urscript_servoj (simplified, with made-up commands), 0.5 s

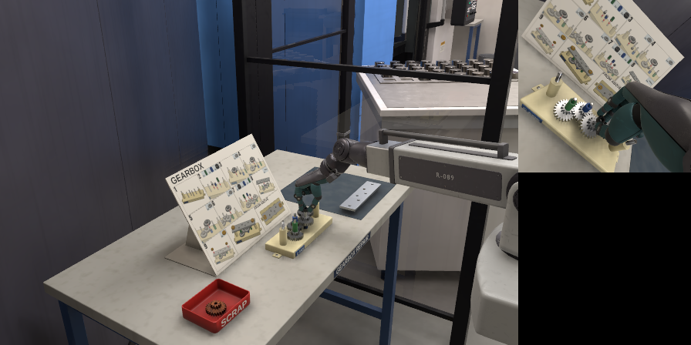R joints 20 82 65 23 -48 -37, 673 -154 96, 4 1 -100, 99 12 4, 9, tips 15 36 122, 23 62 123, 6 59 123, -8 29 69, -17 31 61. Torso joints 711. Base. Camera 22 999 778, 53 -75 -39, -82 -57 -3
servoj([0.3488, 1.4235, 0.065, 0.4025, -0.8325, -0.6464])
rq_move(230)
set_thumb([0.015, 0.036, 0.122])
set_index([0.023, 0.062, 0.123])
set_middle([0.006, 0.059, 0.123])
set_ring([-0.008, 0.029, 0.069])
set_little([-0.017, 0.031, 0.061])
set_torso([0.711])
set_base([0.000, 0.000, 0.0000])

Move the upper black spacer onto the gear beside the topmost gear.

servoj([0.3506, 1.3893, 0.068, 0.4245, -0.7982, -0.6709])
rq_move(255)
set_thumb([0.015, 0.040, 0.121])
set_index([0.023, 0.061, 0.123])
set_middle([0.006, 0.056, 0.122])
set_ring([-0.008, 0.030, 0.068])
set_little([-0.016, 0.031, 0.062])
